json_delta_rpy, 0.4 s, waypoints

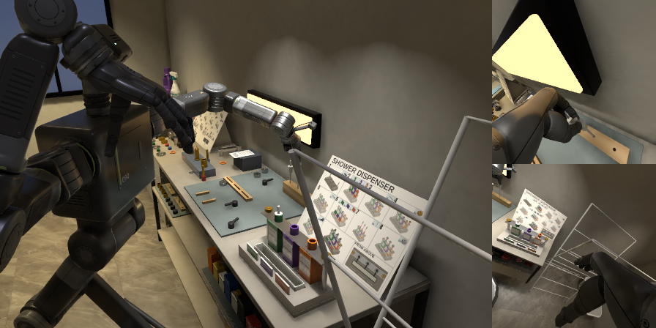R 322 -342 549, 0 0 -100, 89 45 0, 96, tips 15 -12 123, 21 106 124, 4 106 125, -13 107 122, -28 104 102. L 488 560 193, 18 10 -98, 0 -100 -10, 0, tips 15 -36 124, 16 -54 125, 7 -44 68, -10 -40 60, -21 -40 55. Base. Camera 596 -845 736, -21 90 -37, 98 22 -2

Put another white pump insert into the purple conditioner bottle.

{"right": {"position": {"x": -0.3, "y": -0.3, "z": -0.2}, "rotation": {"roll": 0.0, "pitch": -0.1, "yaw": 0.0}, "thumb": {"thumb_x": 0.0, "thumb_y": 0.1, "thumb_z": 0.0}}, "left": {"position": {"x": -0.6, "y": 0.5, "z": 27.4}, "rotation": {"roll": 0.1, "pitch": 0.2, "yaw": 0.0}, "thumb": {"thumb_x": 1.9, "thumb_y": -11.3, "thumb_z": -3.2}, "index": {"index_x": 1.9, "index_y": 11.5, "index_z": -4.5}, "middle": {"middle_x": 0.0, "middle_y": 0.0, "middle_z": -3.5}, "ring": {"ring_x": 0.0, "ring_y": -1.0, "ring_z": -3.4}, "little": {"little_x": -0.2, "little_y": -1.2, "little_z": -2.9}}, "base": {"forward": -0.1, "left": -0.2, "turn_left": 0.0}}
